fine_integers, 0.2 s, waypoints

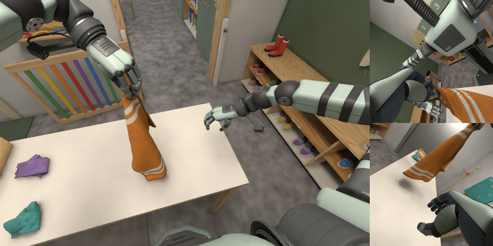R 457 -227 184, 6 17 -98, 34 92 18, 39, tips 13 13 104, 18 65 105, 4 65 105, -10 66 102. L 433 28 437, -8 -16 -98, 76 63 -17, 0, tips 12 -34 105, 18 -43 106, 2 -42 106, -11 -38 102. Base. Head -15 52. Camera 127 -21 693, 59 -16 -79, -26 -97 0
45662,-22722,18382,5406,30518,2750,3938,1272,1336,10420,1773,6532,10521,360,6536,10515,-1042,6564,10191,43323,2778,43744,-13191,-28304,2898,0,1220,-3438,10540,1845,-4324,10588,220,-4194,10575,-1057,-3827,10219,0,0,0,-2610,9075

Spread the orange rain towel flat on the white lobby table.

45657,-22705,18384,5406,30521,2749,3956,1290,1313,10414,1770,6552,10523,356,6512,10514,-1045,6599,10189,43130,2877,43690,-14861,-27616,2413,0,1679,-6693,8833,1525,-2271,9597,405,-3226,10066,-1056,-3794,10217,-4,17,0,-2607,9076
